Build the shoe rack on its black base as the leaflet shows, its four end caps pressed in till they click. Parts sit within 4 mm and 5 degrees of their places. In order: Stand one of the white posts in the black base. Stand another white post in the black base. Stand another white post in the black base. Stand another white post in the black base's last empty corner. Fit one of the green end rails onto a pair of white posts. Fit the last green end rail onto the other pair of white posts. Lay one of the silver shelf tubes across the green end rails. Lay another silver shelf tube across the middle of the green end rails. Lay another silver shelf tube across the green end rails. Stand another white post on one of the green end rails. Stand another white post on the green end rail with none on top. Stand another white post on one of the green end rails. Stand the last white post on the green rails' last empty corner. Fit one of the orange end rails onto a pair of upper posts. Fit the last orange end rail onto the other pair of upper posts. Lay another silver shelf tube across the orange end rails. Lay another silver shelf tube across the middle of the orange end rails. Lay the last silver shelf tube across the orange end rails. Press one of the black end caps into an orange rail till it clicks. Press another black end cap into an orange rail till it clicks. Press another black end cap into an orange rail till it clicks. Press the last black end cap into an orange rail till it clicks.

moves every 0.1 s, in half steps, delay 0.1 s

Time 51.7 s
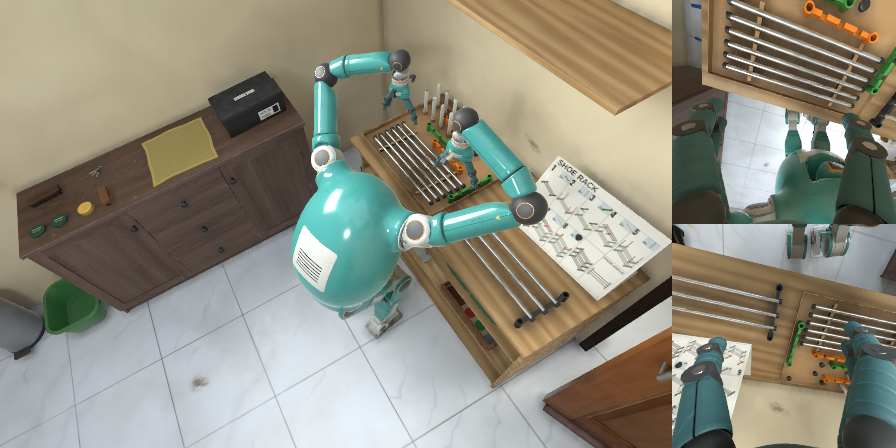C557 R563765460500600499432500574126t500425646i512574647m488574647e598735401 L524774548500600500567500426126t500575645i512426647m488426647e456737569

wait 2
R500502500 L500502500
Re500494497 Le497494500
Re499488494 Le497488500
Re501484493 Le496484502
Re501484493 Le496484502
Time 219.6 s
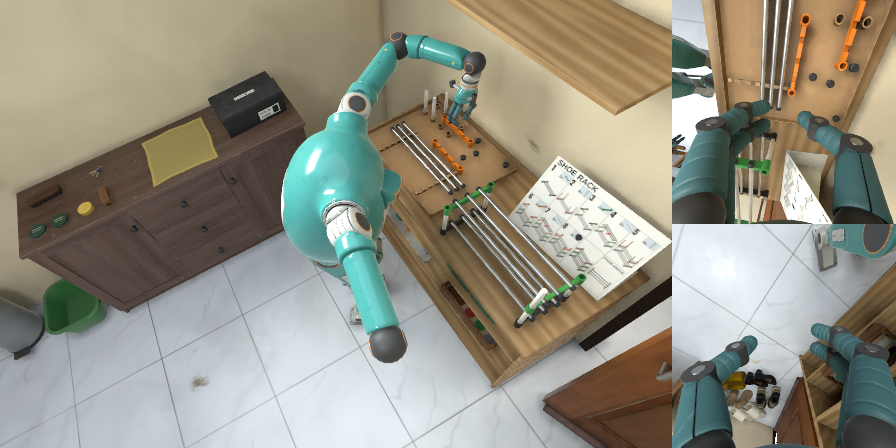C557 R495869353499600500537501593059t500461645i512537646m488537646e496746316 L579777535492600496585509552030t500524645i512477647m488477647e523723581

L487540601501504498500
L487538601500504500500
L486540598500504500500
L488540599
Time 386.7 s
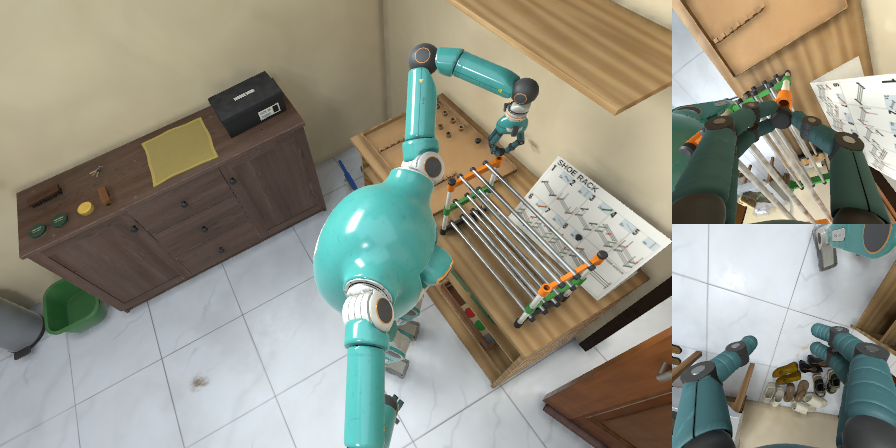C557 R490869287499600500567501574059t500461645i512537646m488537646e479746253 L601756473495600499600505494014t500515645i512485646m488483646e539689509

L502500501
hold
L500500500
hold
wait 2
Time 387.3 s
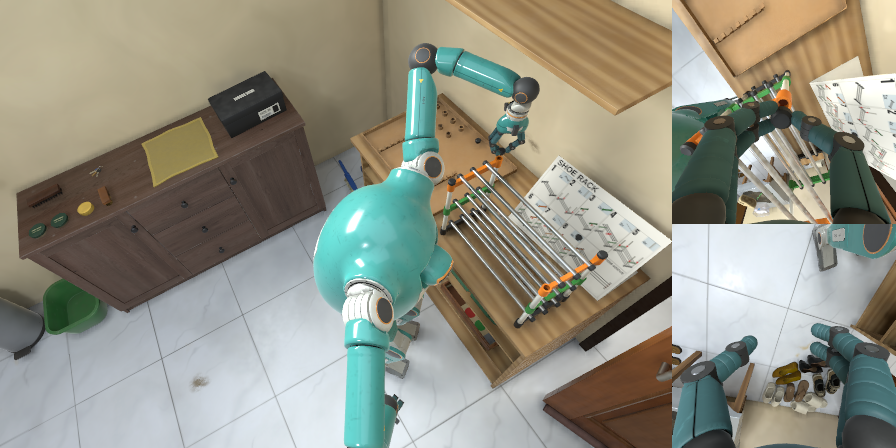C557 R490869287499600500567501574059t500461645i512537646m488537646e479746253 L601756473495600499600505494014t500515645i512485646m488483646e539689509

hold
L500512500
L498522499
L498522499
L500516500
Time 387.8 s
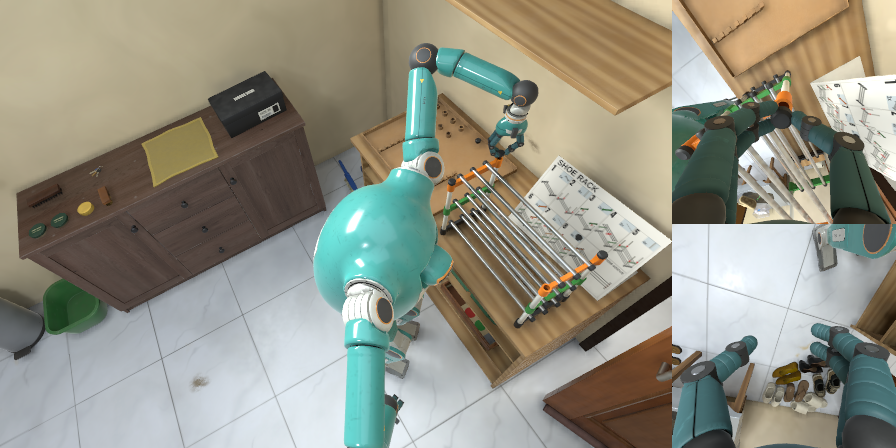C557 R490869287499600500567501574059t500461645i512537646m488537646e479746253 L601759473495600500600505494014t500515645i512485646m488483646e539689509

L500510500
hold
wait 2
L500502500
L502508501
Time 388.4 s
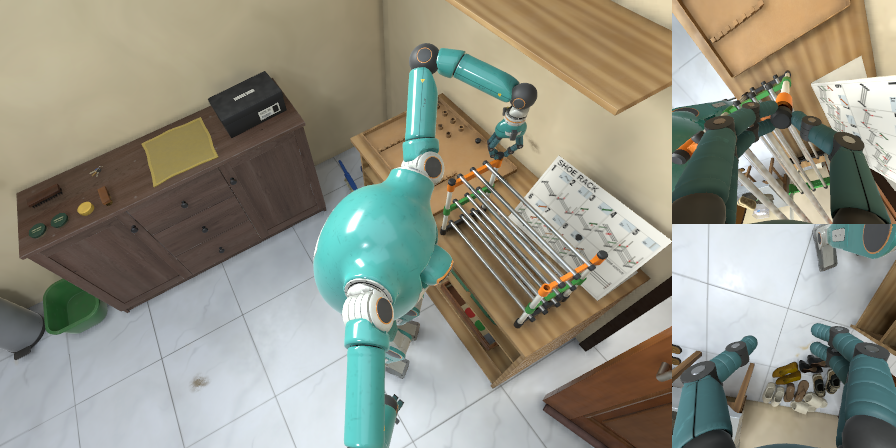C557 R490869287499600500567501574059t500461645i512537646m488537646e479746253 L601761473495600499600505494014t500515645i512485646m488483646e539689509

L500512503
L499512502
L500510500
hold
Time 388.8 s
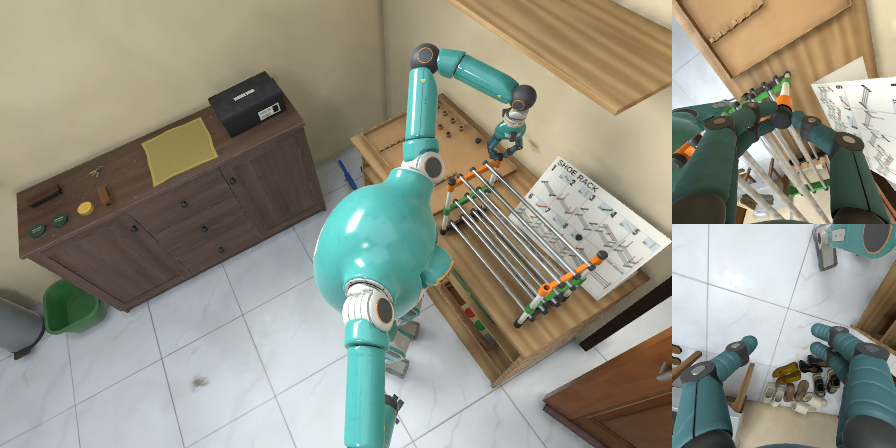C557 R490869287499600500567501574059t500461645i512537646m488537646e479746253 L601763473495600499600505494014t500515645i512485646m488483646e540689509

hold
hold
L500506500
L500514500
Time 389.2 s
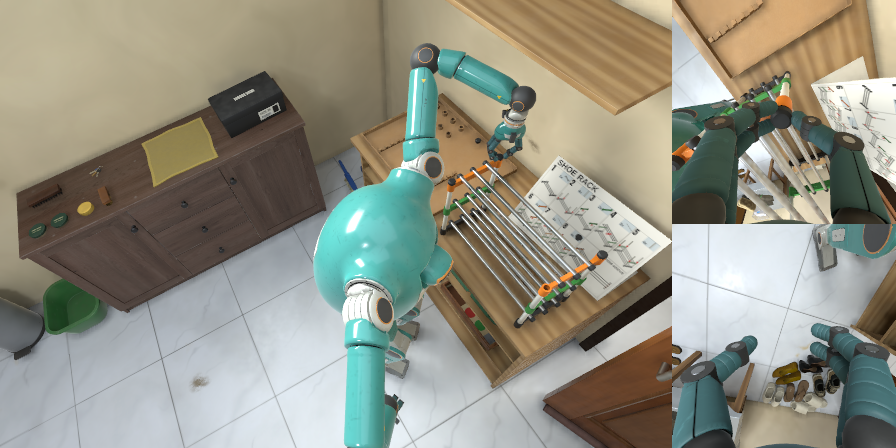C557 R490869287499600500567501574059t500461645i512537646m488537646e479746253 L601764473495600499600505494014t500515645i512485646m488483646e540690509

L500516500
L499522502
L499526502
L499528502t500475487m500519493
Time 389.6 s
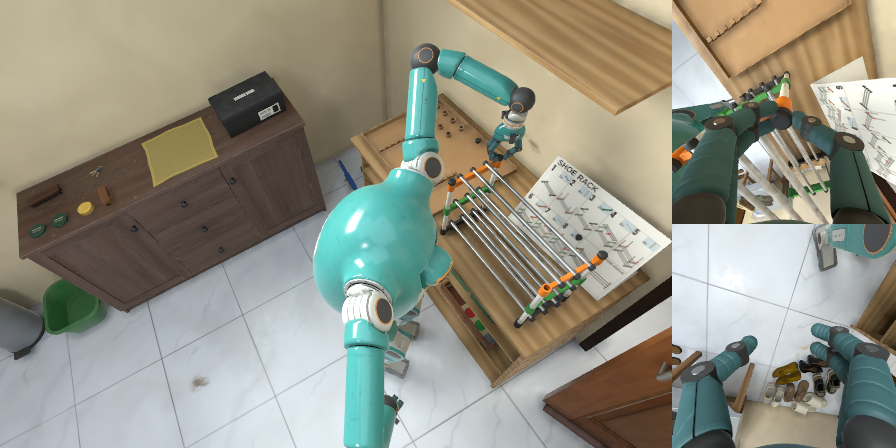C557 R490869287499600500567500574059t500461645i512537646m488537646e479746253 L601765473496600499600504494014t500515645i512486645m488484645e540690509

L499528502
L499528502
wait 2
L499518502
L499510502
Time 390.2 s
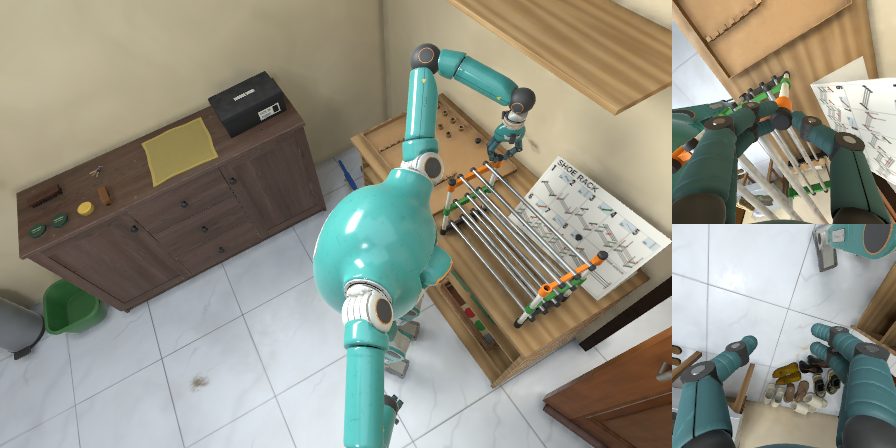C557 R490869287499600500567501574059t500461645i512537646m488537646e479746253 L601765473495600499600505494014t500515644i512485645m488483645e540690509

L502504501
L500500500t500482492i500514495m500515495
Lt500494498i500505499m500505499
Lt500501500i500499500m500500499
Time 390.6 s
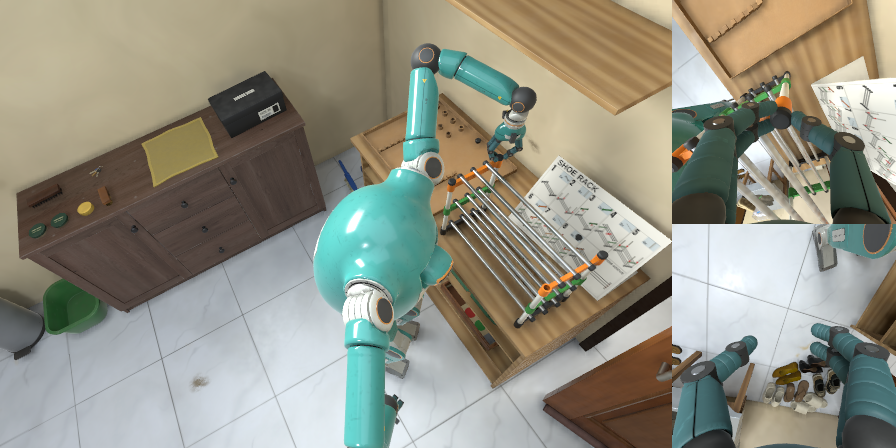C557 R490869287499600500567501574059t500461645i512537646m488537646e479746253 L601764473495600499600505494014t500515644i512485646m488483646e540690509

Lt500502500i500498500m500498500
Lt500503499i500497499m500497499
Lt500503500i500496500m500496500
Lt500506500i500494500m500494500
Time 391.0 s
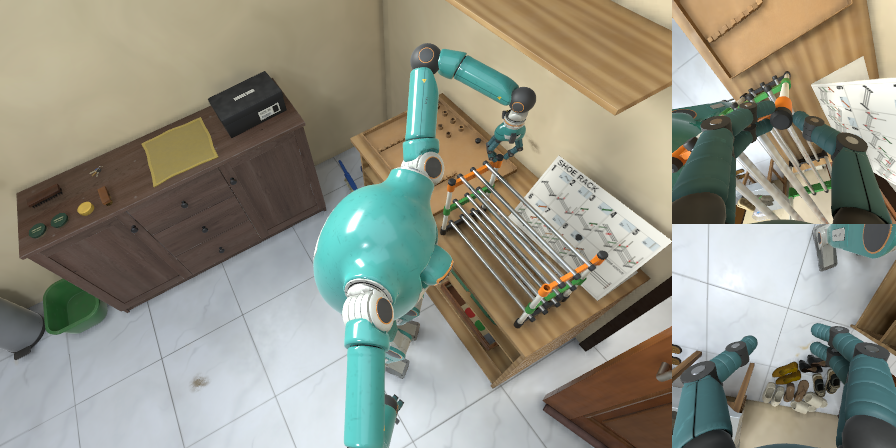C557 R490869287499600500567501574059t500461645i512537646m488537646e479746253 L601765473495600499600505494020t500518644i512482646m488480645e540689509

Lt500506501m500496501
Li500496501m500497501
Lm500498501
L500498500t500504500i500496500m500495501
L500480500i500497500m500494501
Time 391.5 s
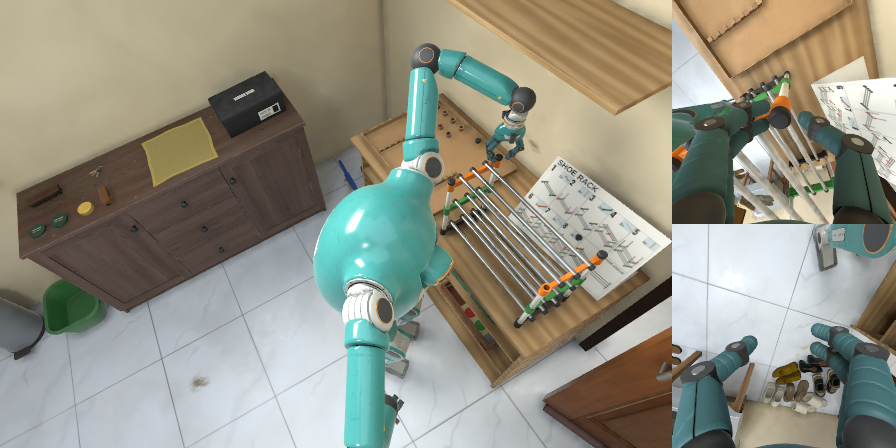C557 R490869287499600500567501574059t500461645i512537646m488537646e479746253 L601764473495600499600505494031t500524645i512477646m488476646e540689509

L502460504t500503500m500497500
L504454517m500501500
L507458535500498500500i500499500m500502500
L512470564500488500500e479498501
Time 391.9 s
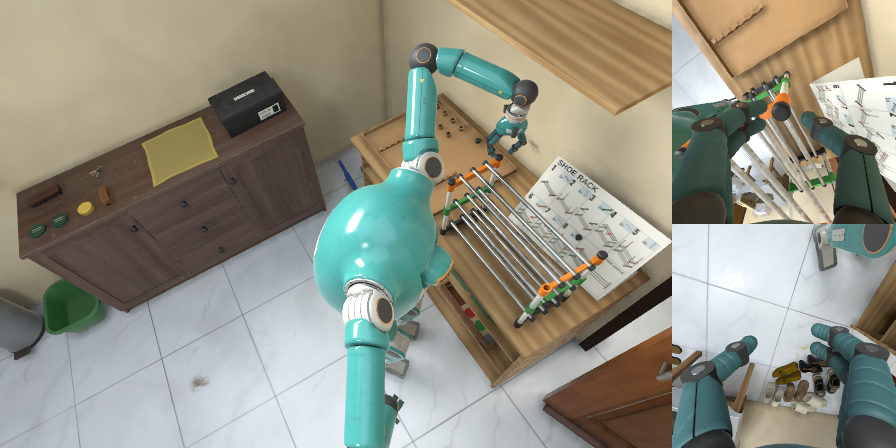C557 R490869287499600500567501574059t500461645i512537646m488537646e479746253 L601758474495600499600505494038t500528645i512474646m488472647e538689509

L514484587500476500500e479498501
L514502592502468501500e486496498
L513518584502464501500e494496498
L513534576503462500500e501500498
